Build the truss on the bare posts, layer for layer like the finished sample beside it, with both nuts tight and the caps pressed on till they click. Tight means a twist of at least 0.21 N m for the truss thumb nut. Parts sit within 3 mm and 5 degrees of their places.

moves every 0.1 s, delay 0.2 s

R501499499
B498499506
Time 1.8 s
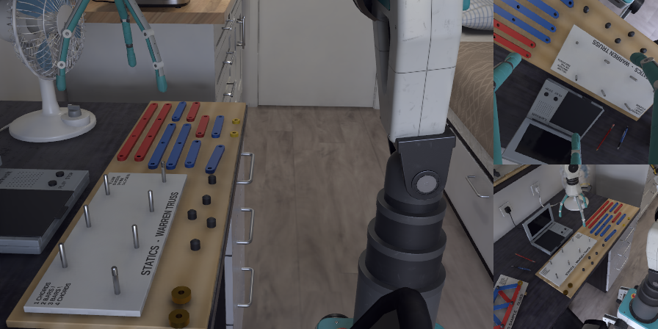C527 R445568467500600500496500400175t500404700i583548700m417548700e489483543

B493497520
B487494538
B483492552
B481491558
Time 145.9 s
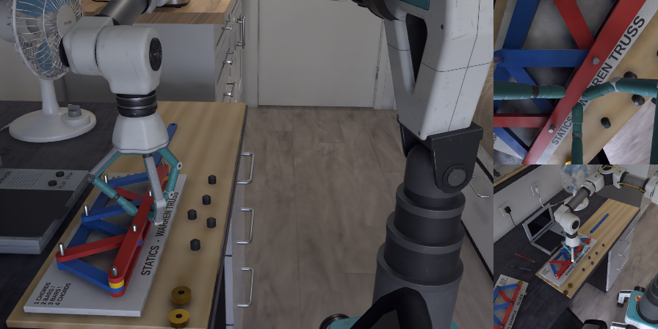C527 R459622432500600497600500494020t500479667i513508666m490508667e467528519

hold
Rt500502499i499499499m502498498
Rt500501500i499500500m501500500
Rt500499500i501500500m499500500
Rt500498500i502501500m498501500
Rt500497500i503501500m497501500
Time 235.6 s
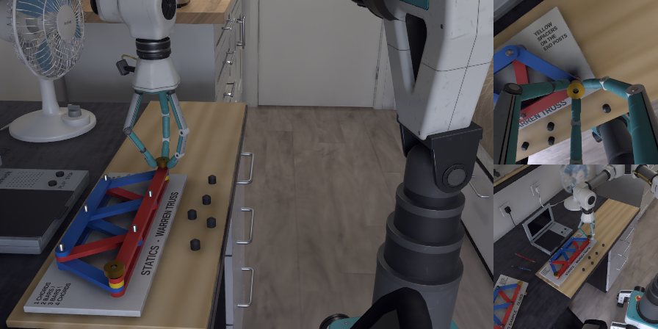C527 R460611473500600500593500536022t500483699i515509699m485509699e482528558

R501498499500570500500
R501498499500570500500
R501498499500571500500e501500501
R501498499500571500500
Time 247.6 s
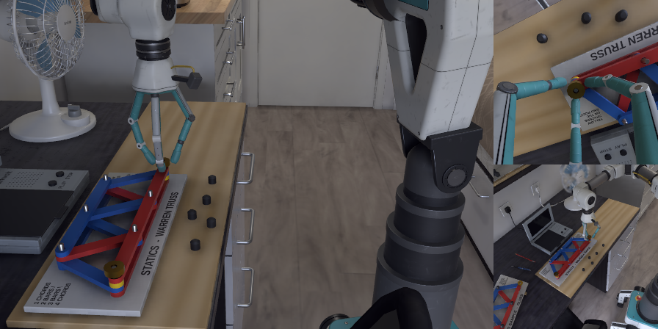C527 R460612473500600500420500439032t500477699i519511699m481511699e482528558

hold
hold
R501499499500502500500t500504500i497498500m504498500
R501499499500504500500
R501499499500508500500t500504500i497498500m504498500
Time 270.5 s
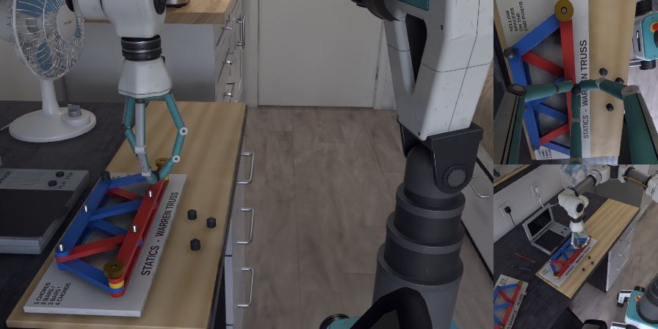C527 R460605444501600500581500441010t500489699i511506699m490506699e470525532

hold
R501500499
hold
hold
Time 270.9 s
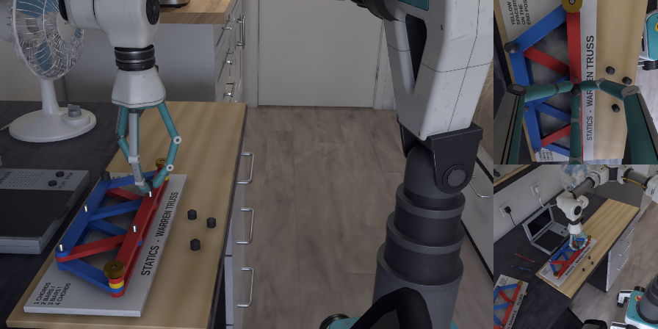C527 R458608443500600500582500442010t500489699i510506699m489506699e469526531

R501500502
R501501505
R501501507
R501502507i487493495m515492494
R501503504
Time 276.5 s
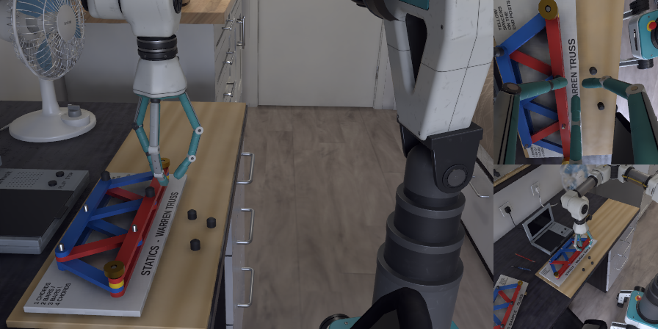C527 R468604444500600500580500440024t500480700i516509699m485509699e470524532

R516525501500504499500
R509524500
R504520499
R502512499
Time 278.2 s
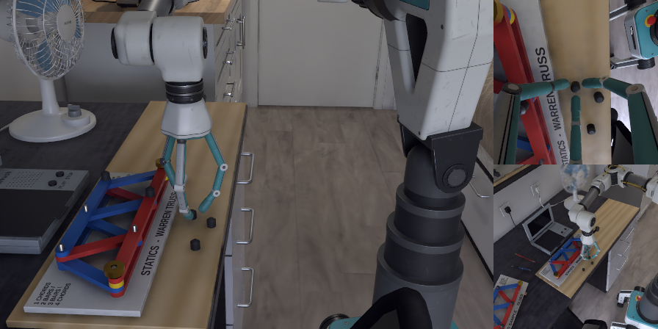C527 R476621445500600500577500436023t500482700i516509699m485509699e470533532

hold
R501500499
hold
hold
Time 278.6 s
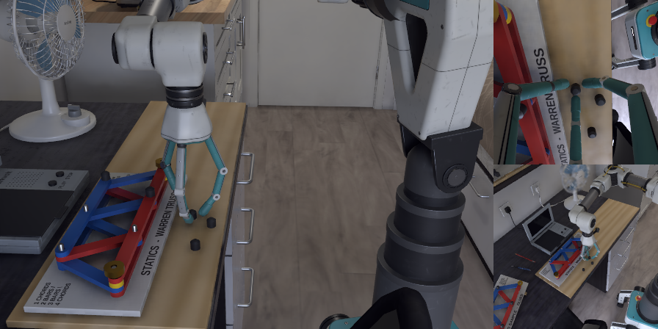C527 R476623445500600500576500436023t500482700i516509699m485509699e470534532

Rt500505500i496498500m504498500
hold
Rt500505500i496498500m504498500
Rt500505500i496498500m504498500
Rt500506500i495498500m504497500
Rt500503499i496498499m503498499
Rt500507497i491494496m509494496
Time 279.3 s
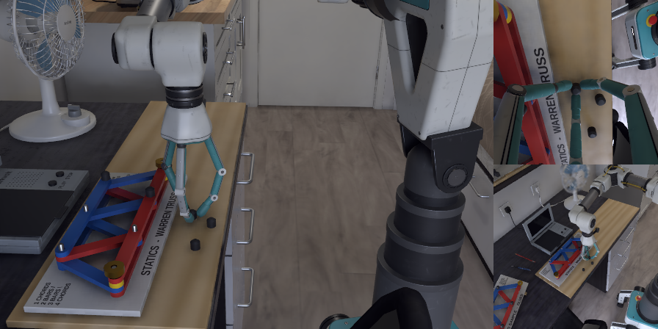C527 R476623445500600500576500436013t500487700i512507700m489507700e470534532

Rt500510495i486491493m514491493
R501495499t500511496
R501487499e500491502
R500477499i488492495m512493495
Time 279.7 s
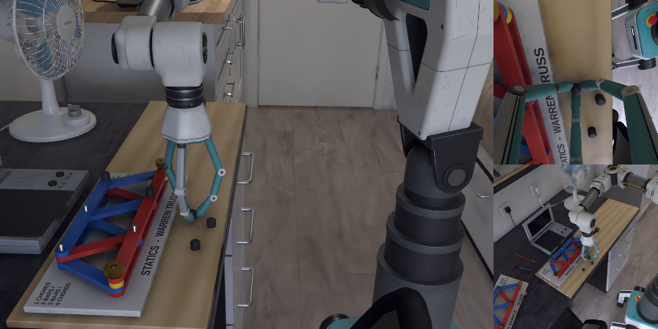C527 R476623445500600500576500436011t500489699i510506699m490506699e470534532

R498468499
R490462496
R477459492
R462464486
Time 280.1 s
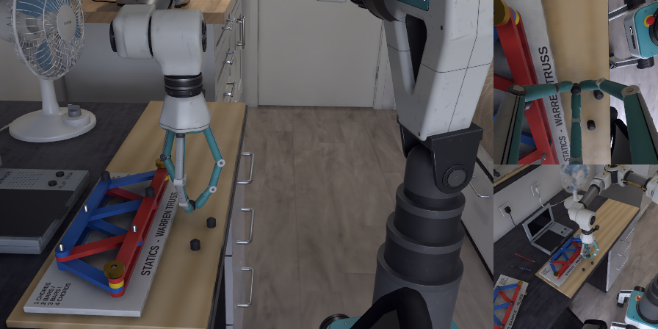C527 R475617445500600500576500436010t500489699i510506699m491506699e470530532

R449473482
R443484480
R440491480500500501500
R444496481
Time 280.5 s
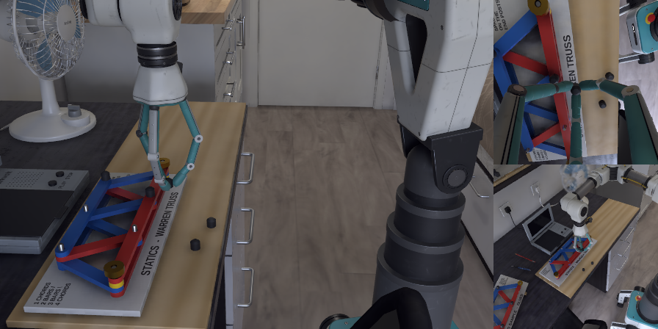C527 R465605441501600500576500436010t500489699i510506699m491506699e469525529

R449499483
R456501485
R463504487
R473507490i488491495m511491495
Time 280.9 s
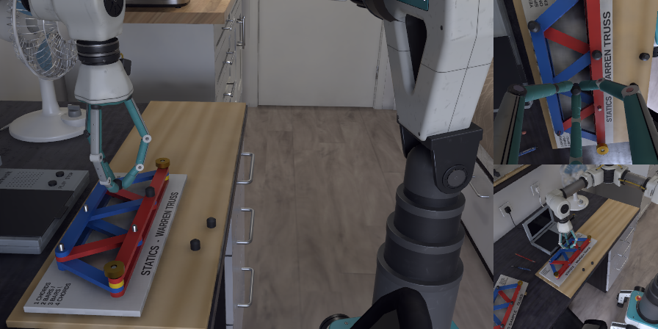C527 R445603435501600500576499436010t500489699i510506699m491506699e467525520

R483511494
R492511497
hold
R500503499
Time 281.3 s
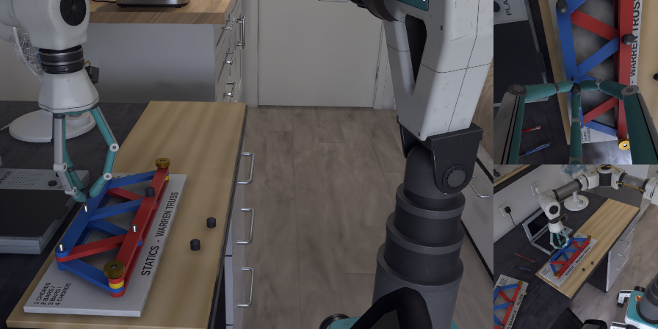C527 R434606431501600500576500436010t500488699i510506699m490506699e466527514

R501500499
hold
hold
R502500504e501498504
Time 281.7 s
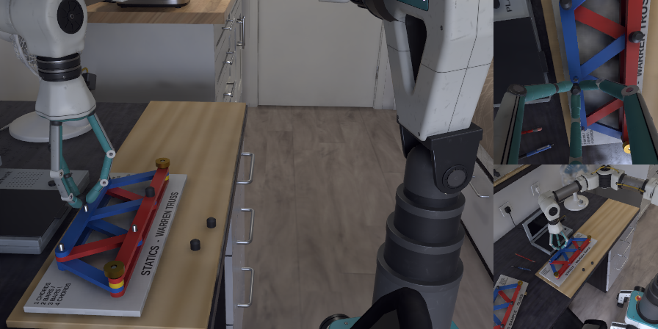C527 R433608431500600500576500436010t500488699i510506699m490506699e466528513

R503502508
R503504508
R503505504
R502505500
R501505499
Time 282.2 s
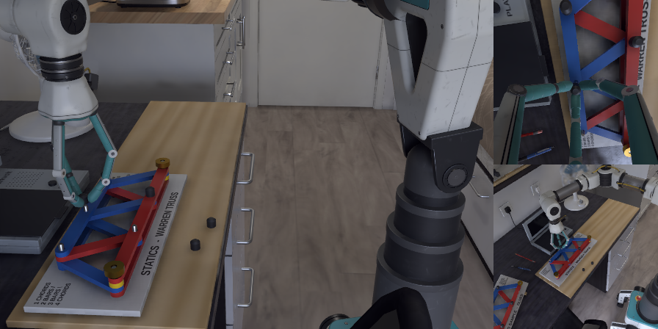C527 R434608433500600500576500435010t500488699i510506699m490506699e467528515

R501505499
R501505500
R501503499
hold
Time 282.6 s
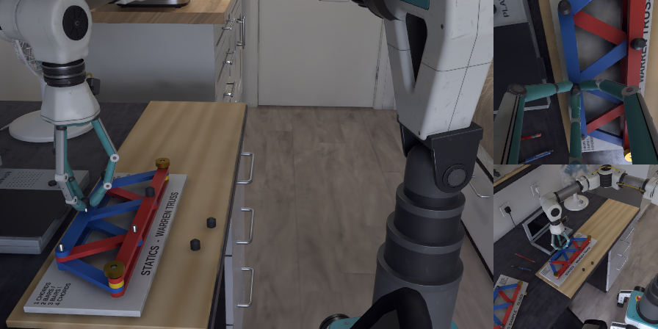C527 R434611433500600500576500436010t500488699i510506699m490506699e467529515

hold
hold
Rt500508497i491493496m509494496
Rt500503499i497498499m503498499
Rt500499500i501500500m499500500
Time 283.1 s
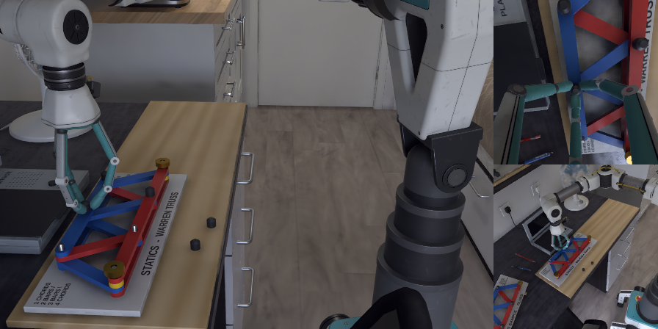C527 R434612433500600500576500436010t500488699i510506699m490506699e467529515

Rt500499500i501501500m499501500
Rt500498500i501501500m499501500
Rt500498500i502501500m498501500
Rt500497500i503502500m497501500
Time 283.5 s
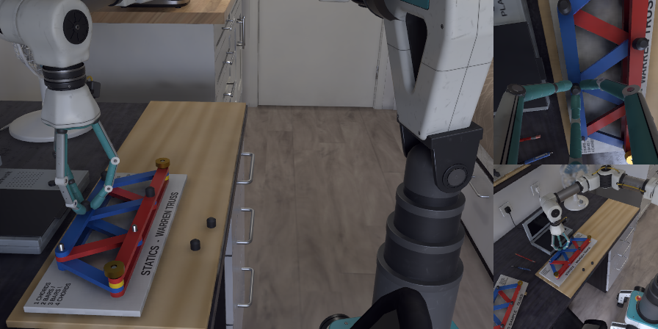C527 R434612433500600500576500436014t500487700i512507699m489507699e467529515

Rt500497500m497501500
Rm498501500
Rm499501500
hold
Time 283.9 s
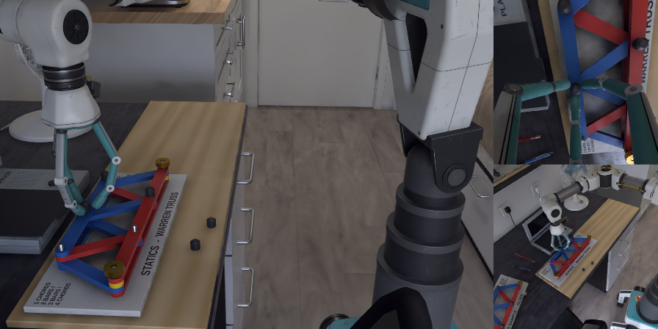C527 R434612433500600500576500436021t500483700i515509699m486508699e467529515

R501495500
R501491500
R502486499
R503485498
R506488495
R509492492
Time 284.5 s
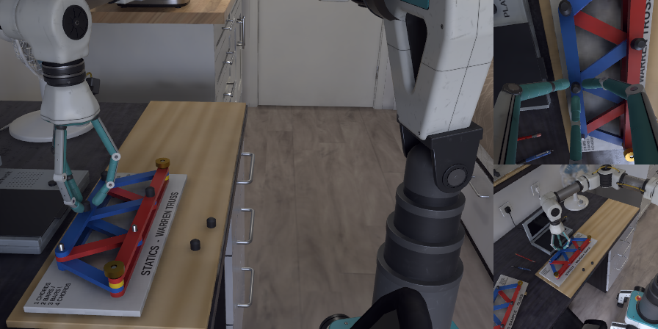C527 R434610433500600500576500436022t500482700i515509699m485509699e467528516

R511497491
R509500492
R506503496
R502506499
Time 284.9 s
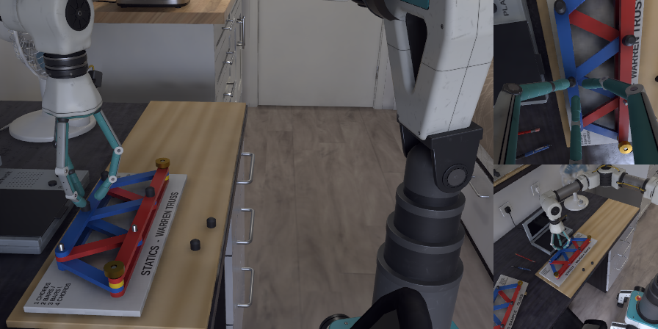C527 R436607431500600500576500435022t500482700i515509699m485509699e467527515

R500509500
R499510501
R500514501
R500517501t500497501
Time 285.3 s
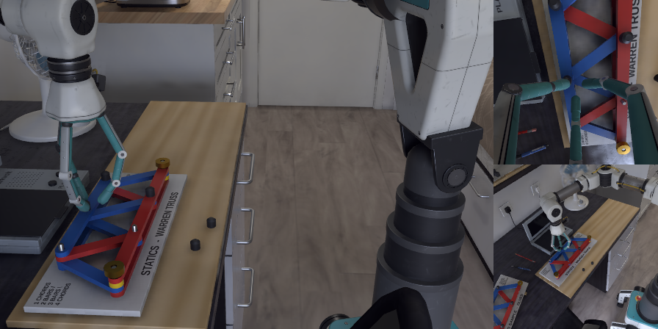C527 R437608430500600500576500435022t500483699i515509699m485509699e467528514

Rt500496502
R500515500t500494503
Rt500493504
Rt500492505
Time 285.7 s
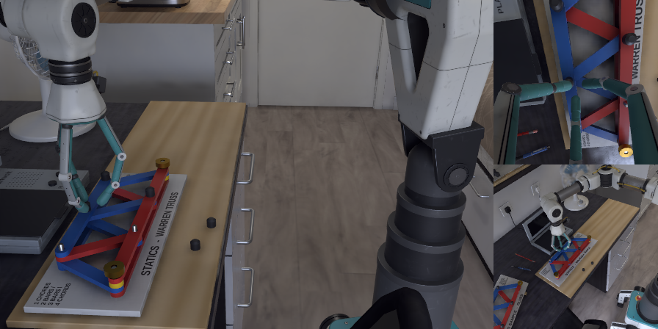C527 R436609431499600500576501435019t500486697i515509699m485509699e467528514

Rt500491505
Rt500490506
R502513499t500489506
R502508498t500488506
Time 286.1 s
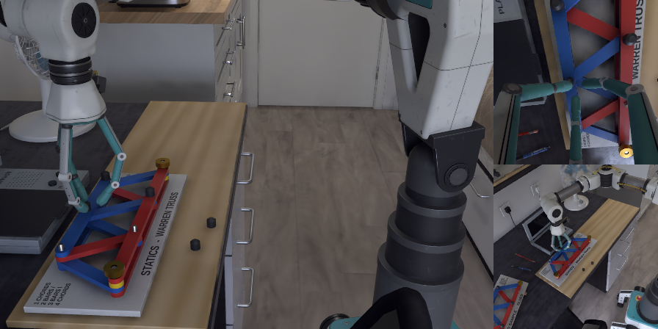C527 R436609431498600500576501435019t500487697i515509699m485509699e467528514

R502503498t500488505
R502497498t500488504
R503491500
R506486501
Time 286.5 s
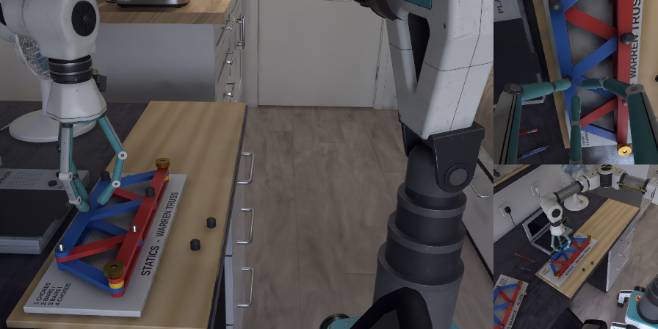C527 R437608430499600501576501435022t500483700i515509699m485509699e466528513

R515483502t500501499
R526485503500499500500t500507497
R538491505500498500500t500507497
R548496507500497500500
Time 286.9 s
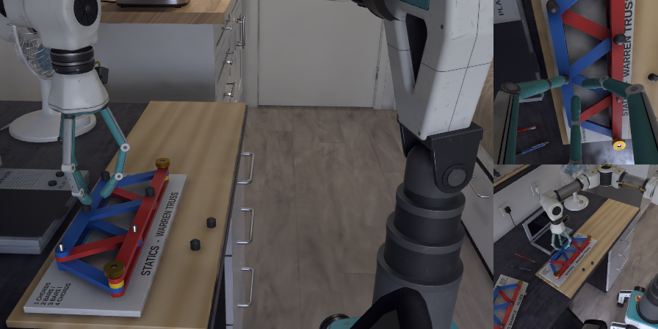C527 R439604431500600500576500436027t500476702i515509699m485509699e467526515

R556499508500497500500
R562499509500497499500t500501500e503497517
R563501509500497499500
R562504509501497499500
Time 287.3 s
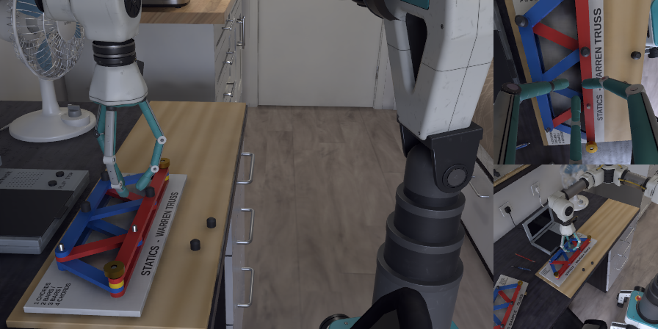C527 R455603433499600500578501438023t500481700i515509699m485509699e467525521

R556508508501497499500
R550512506
R540517505500498499500
R530520503500498499500
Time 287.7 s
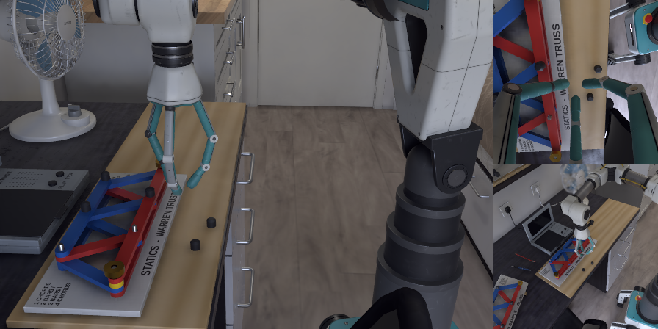C527 R475605437499600500580501441022t500482700i515509699m485509699e468524524

R519521502
R511520501
R506516500
hold
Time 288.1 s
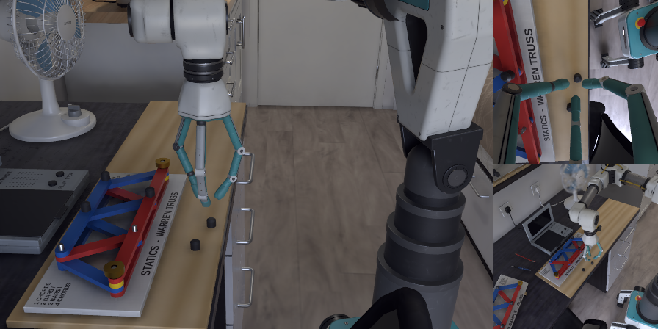C527 R484611438500600500582500442022t500482700i515509699m485509699e468527524

hold
hold
hold
R500504499
R499510500
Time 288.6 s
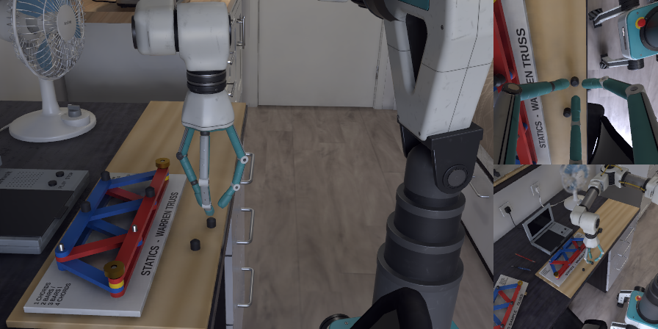C527 R485615438500600500582500442022t500482700i515509699m485509699e468530524

R499514500
R500514500e500505501
R501513499
R501511499
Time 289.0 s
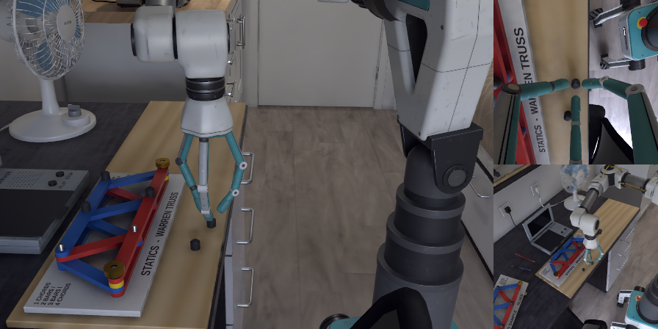C527 R485618438500600500582500442022t500482700i515509699m485509699e468531524

R501509499
R501507500
hold
hold
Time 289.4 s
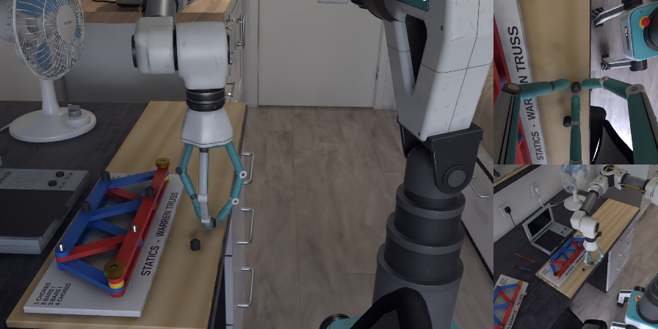C527 R485622438500600500582500442022t500482700i515509699m485509699e468533523

hold
R501499499
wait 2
Rt500505500i496497500m504498500
hold
Rt500505500i496497500m504498500
Rt500505500i496498500m504498500
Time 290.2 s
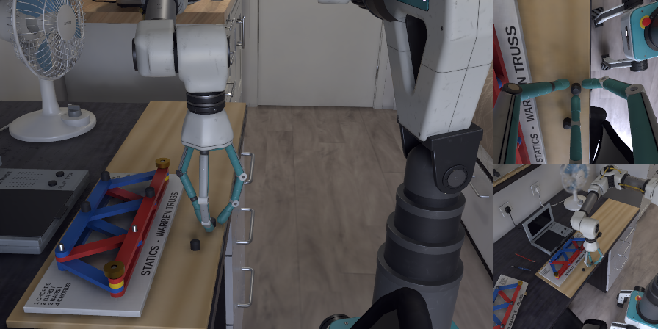C527 R485623438500600500582500442020t500483700i514508699m486508699e468533523

Rt500501500i498499500m501499500
Rt500505498i493496497m506496497
Rt500509496i488493495m511493495
Rt500511496i486492494m514492494
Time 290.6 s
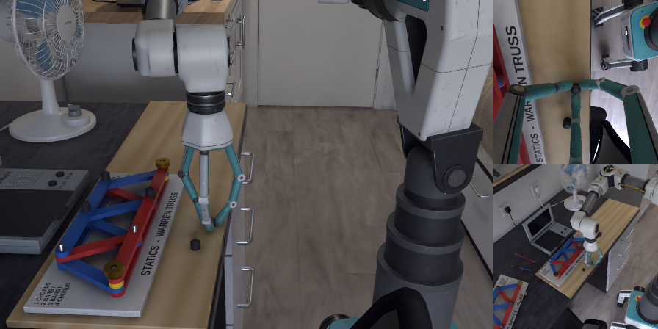C527 R485623438500600500582500442013t500487700i511506700m488507700e468533523

R501495499
R501487499
R500476498
R498466496
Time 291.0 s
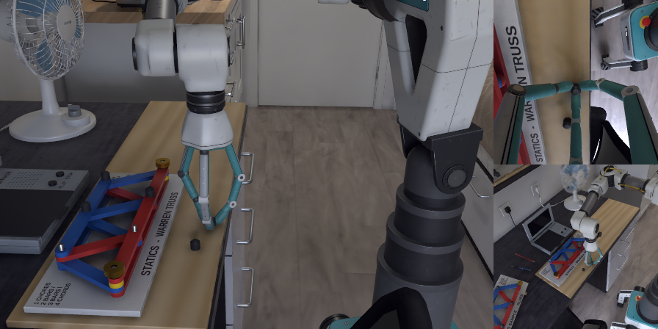C527 R485622438500600500582500442011t500489699i510506699m490507699e468533523

R490460491
R478457482
R467463473
R458474465
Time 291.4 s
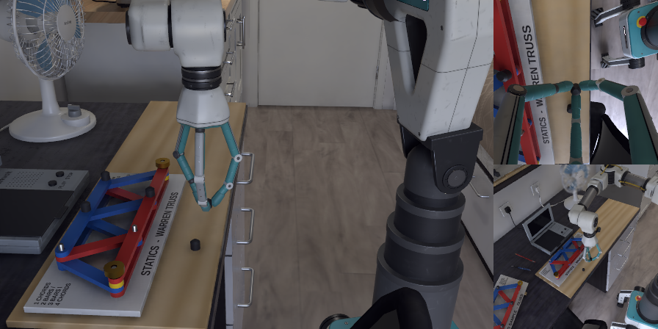C527 R483611437500600500582500442010t500489699i510506699m490507699e468528523

R456486462
R456494464
R461500468
R467504473
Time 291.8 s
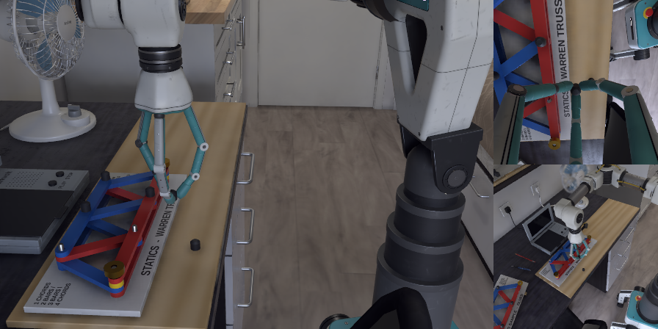C527 R469603425501600500582500442010t500489699i510506699m490507699e467524515

R476508480
R485512487
R493511493
R497507497i488491495
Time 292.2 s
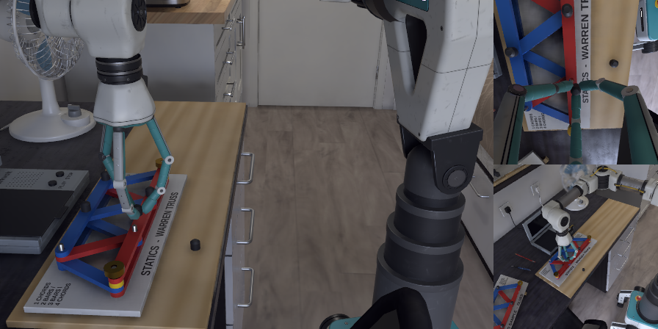C527 R458605417501600501582500442010t500489699i510506699m490507699e466526505

hold
hold
R502499499500500501500
hold
